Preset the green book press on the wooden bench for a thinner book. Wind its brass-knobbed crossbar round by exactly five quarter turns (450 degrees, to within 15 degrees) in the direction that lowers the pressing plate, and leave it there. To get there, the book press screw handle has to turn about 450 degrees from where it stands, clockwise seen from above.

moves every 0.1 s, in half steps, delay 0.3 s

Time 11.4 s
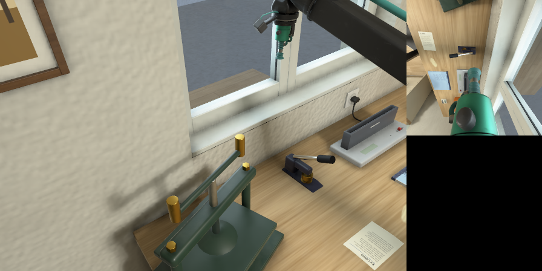C537 R549588456494600499423496564040e567549438

hold
R485508489504504505500
R463520469510510509500
R443532451516516515500
R430540439520520520500
R425544436520522525500
R425544436516522526500
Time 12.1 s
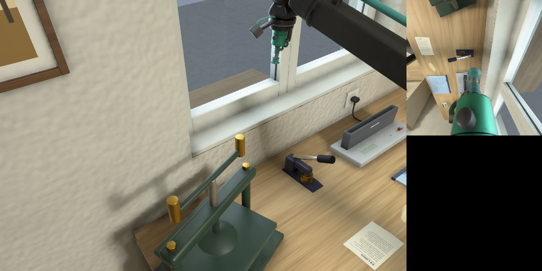C537 R540593448486599509430483569040e564553430

R424544434514520527500
R422544433512518527500
R425542436511518528500
R429544441507518529500
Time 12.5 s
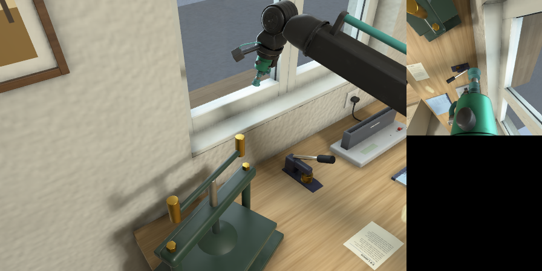C537 R524603434470592524446463576040e557564409

R442538453505514524500
R458530467503508518500
R478518481502504510500
R493506492
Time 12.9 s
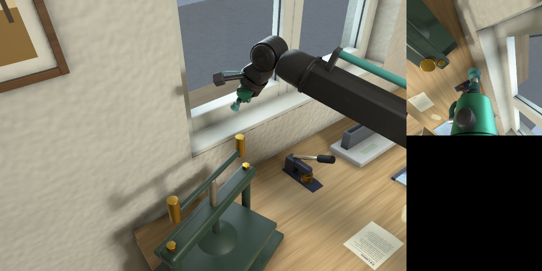C537 R511610424458585532462452579040e551576394

hold
hold
R484516487500502504500
R471532473498504507500
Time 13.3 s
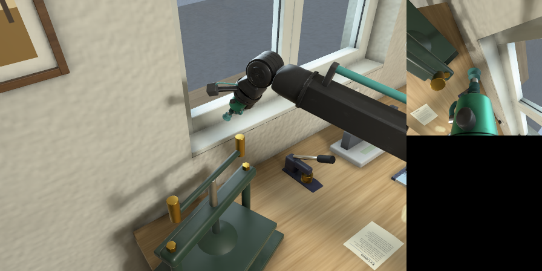C537 R508613421455583533466450579040e549579391

R481556473498504505500
R501568480496504501500
R518550480
R531524475
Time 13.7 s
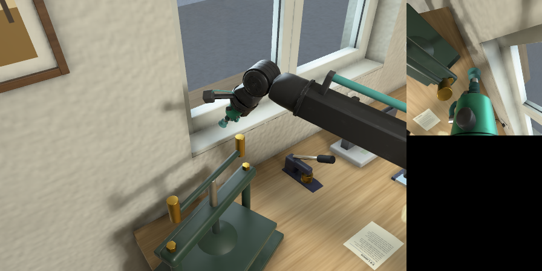C537 R505621416453582533470449581040e547586387

R545506466
R553502459497500499500
R559504442497498497500
R560504426499496496500
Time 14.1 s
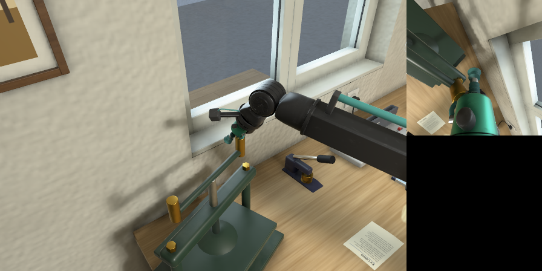C537 R510626412453582533470450581040e553592382

R555506413499494498500
R547504410500494500500
R537504405500492500500
R527502402500490500500
